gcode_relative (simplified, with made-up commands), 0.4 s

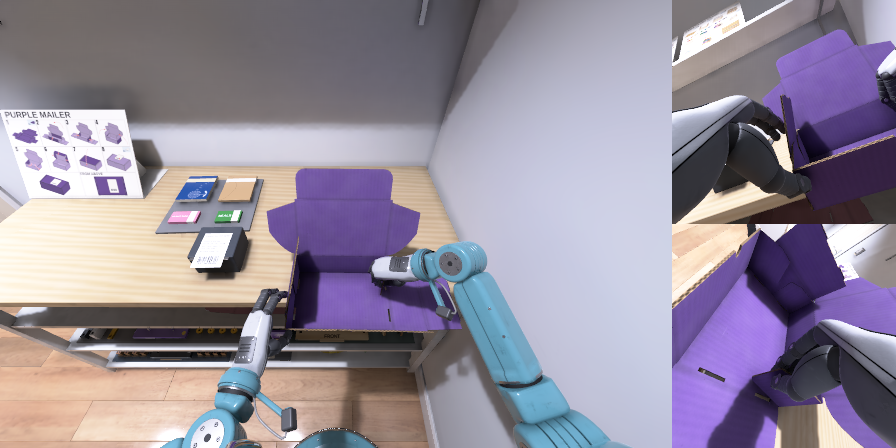R 463 -116 851, 25 0 -97, 30 95 8, 0, tips 14 40 123, 21 51 124, 4 52 125. L 363 109 889, 67 -29 -68, -74 -17 -65, 66, tips 15 -6 125, 21 -88 125, 4 -87 125. Base. Head 0 46. Camera 137 0 1398, 70 0 -72, 0 -100 0

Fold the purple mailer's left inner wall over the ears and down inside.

T1 M100 (thumb) 1.4 -0.1 0.0
T1 M100 (index) 0.5 0.9 1.0
T2 G91 G1 X24.1 Y-12.3 Z-1.0 A7.9 B2.8 C-0.3 S66.4
